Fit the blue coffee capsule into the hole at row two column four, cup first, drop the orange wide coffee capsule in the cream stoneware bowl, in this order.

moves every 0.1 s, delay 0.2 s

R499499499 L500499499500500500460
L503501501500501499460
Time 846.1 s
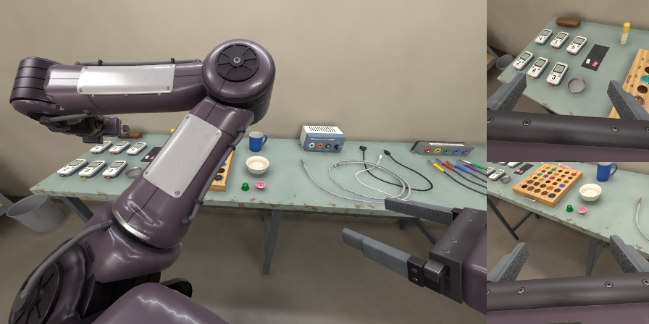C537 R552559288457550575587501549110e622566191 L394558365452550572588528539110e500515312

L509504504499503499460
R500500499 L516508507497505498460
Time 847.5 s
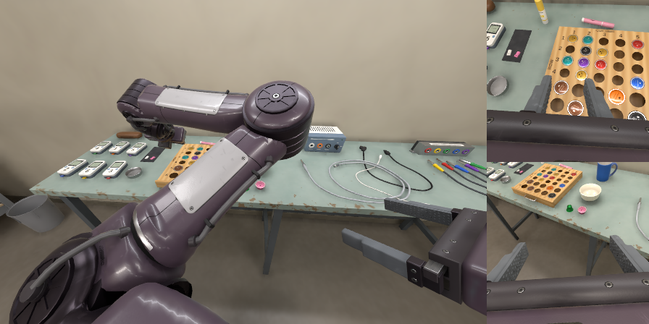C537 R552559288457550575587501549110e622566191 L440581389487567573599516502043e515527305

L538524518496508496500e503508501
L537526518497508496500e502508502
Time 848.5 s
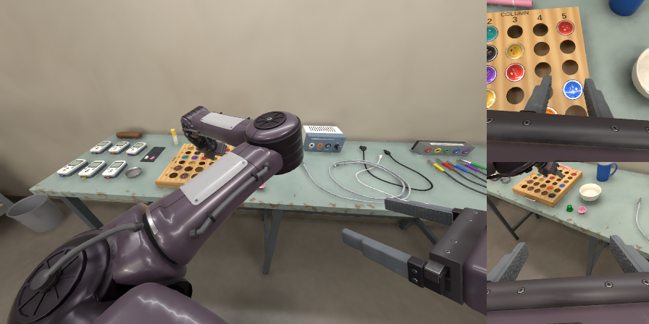C537 R551559288457550575587501549110e622566190 L475610407516576563596503472043e514538311

hold
hold
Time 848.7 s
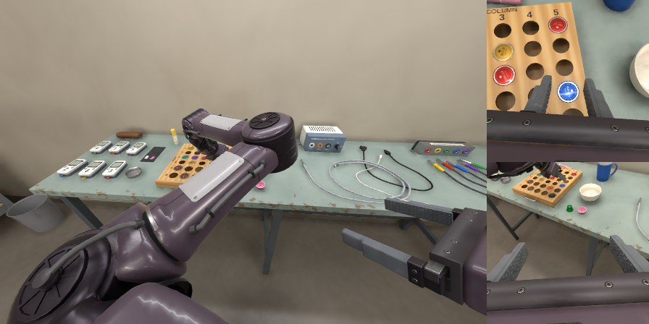C537 R551559288457550575587501549110e622566190 L477613408520577561595500468043e513539314

hold
hold
hold
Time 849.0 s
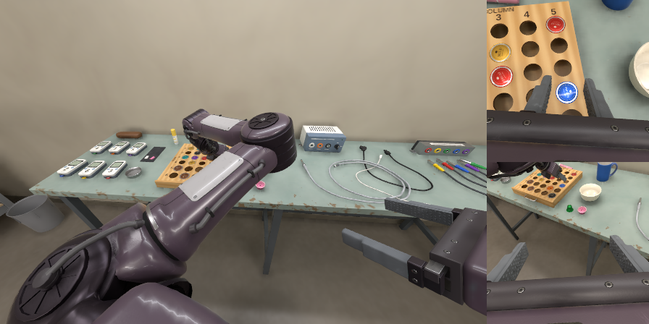C537 R551559288457550575587501549110e622566190 L477613408520577561595501468043e512539314

L499499499
L499499498
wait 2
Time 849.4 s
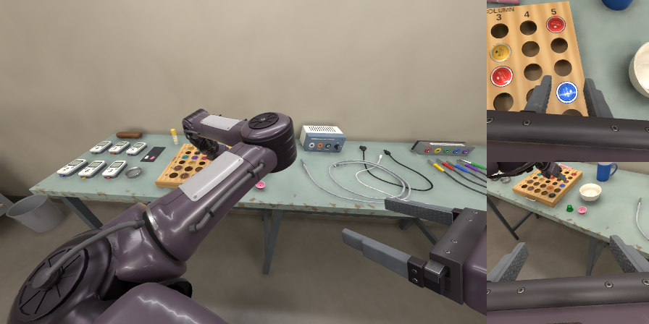C537 R551559288457550575587501549110e622566190 L477613408520577561595501468043e513539314

L499500500
L500507500500500499500
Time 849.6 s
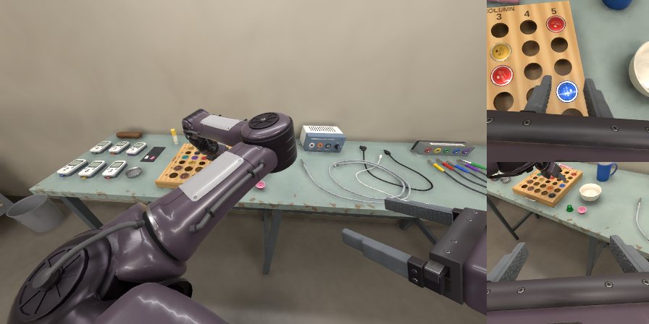C537 R551559288457550575587501549110e622566190 L477613407520577561595501468043e513539314

L501514500
L500515500
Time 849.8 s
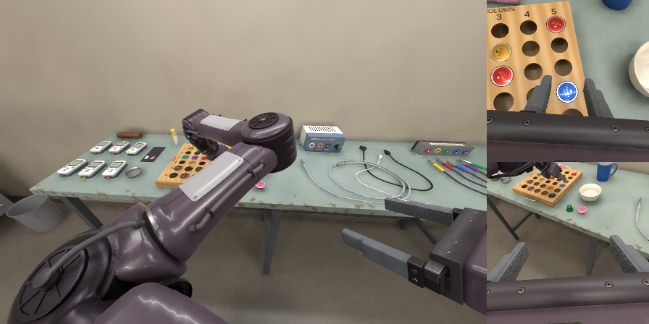C537 R551559288457550575587501549110e622566191 L477614408521577561595500468043e512540315

L500512499
L500508499
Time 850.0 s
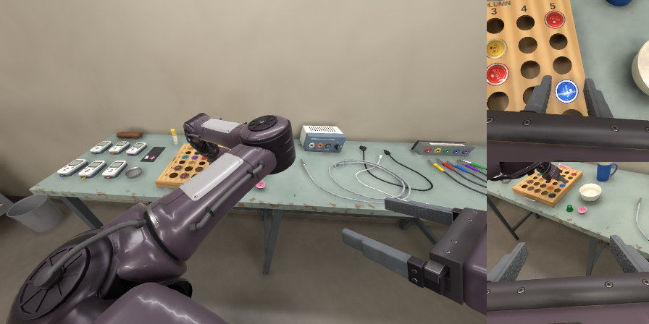C537 R551559288457550575587501549110e622566190 L477618408521577561595500468043e512542315

L500505499
L499503499
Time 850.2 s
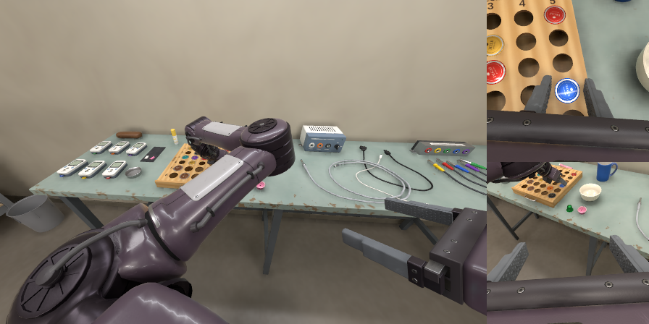C537 R551559288457550575587501549110e622566190 L477620408521577561595500468043e513543315

L499502499
L499501499
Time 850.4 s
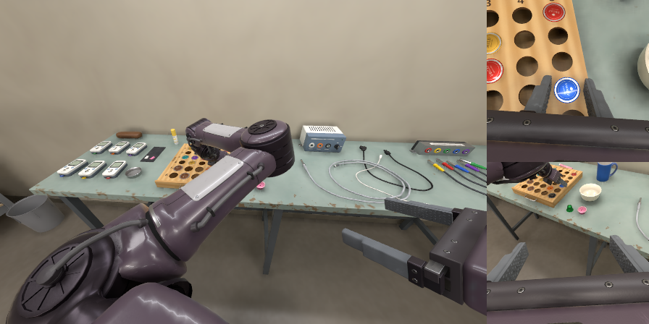C537 R551559288457550575587501549110e622566190 L477621408521577561595500468043e513543316

L499502499
hold
L500502499500500500496
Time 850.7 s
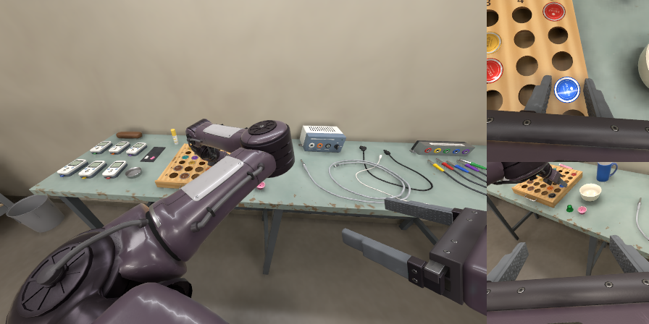C537 R551559288457550575587501549110e622566191 L477621408521576561595500468043e513543316

hold
hold
hold
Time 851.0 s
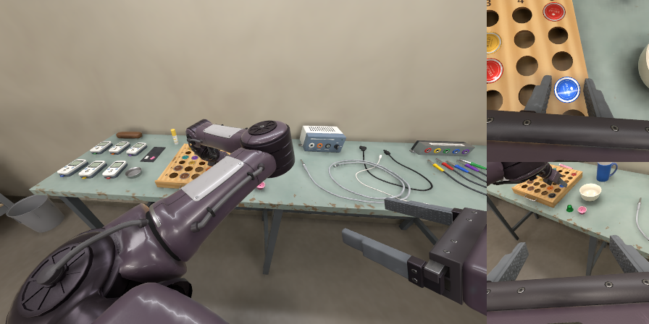C537 R551559288457550575587501549110e622566191 L477621408521576562595500468043e513543316

hold
L499502500499500500496
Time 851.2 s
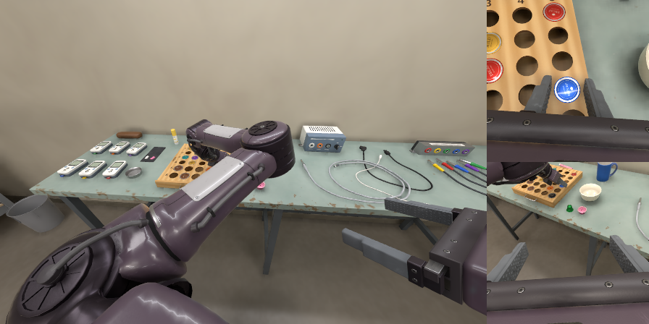C537 R551559288457550575587501549110e622566191 L477621408521576562595500468041e513543316

hold
L499502500499500500496
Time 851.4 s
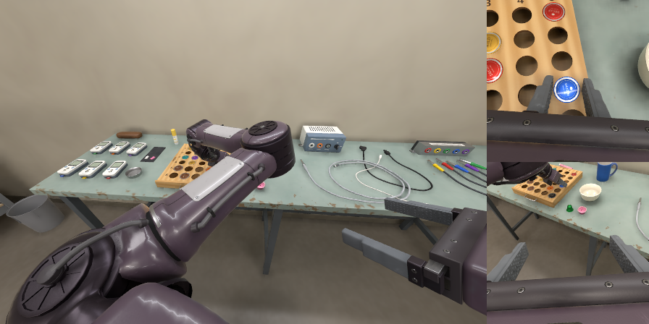C537 R551559288457550575587501549110e622566191 L477621408521576561595500468036e513543316

hold
hold
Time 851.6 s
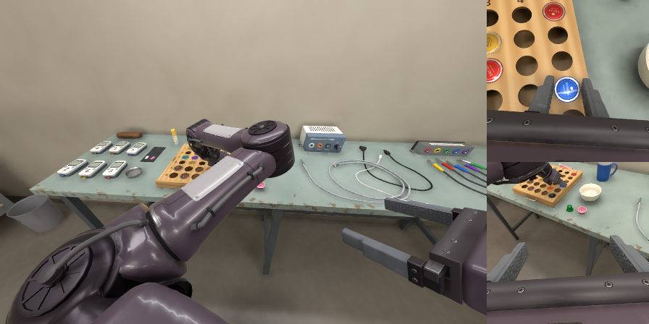C537 R551559288457550575587501549110e622566191 L477621408521577561595500468036e513543316

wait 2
L499499499
L499496499
L499492500
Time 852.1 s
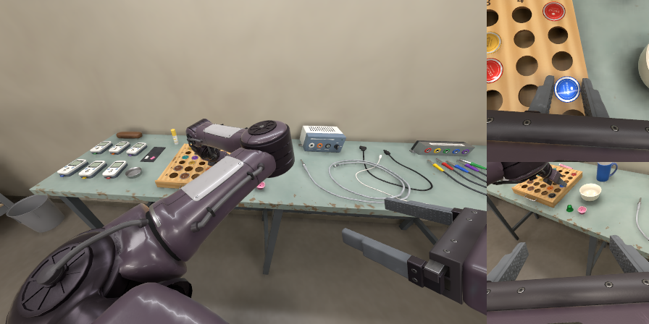C537 R551559288457550575587501549110e622566191 L477621408521577561595500468036e513543316

L500489499
L500487499
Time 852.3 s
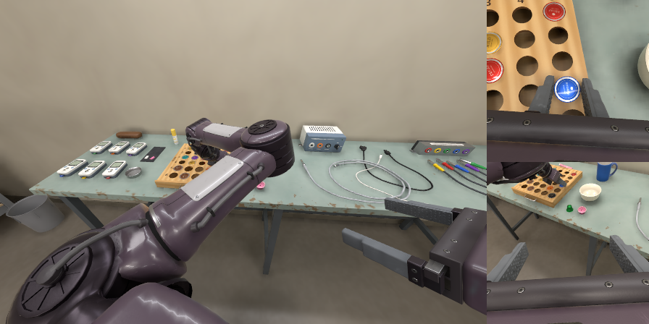C537 R551559288457550575587501549110e622566190 L477619408521577560595500468036e512542315

L499486499e497490500
L497484503e496490501
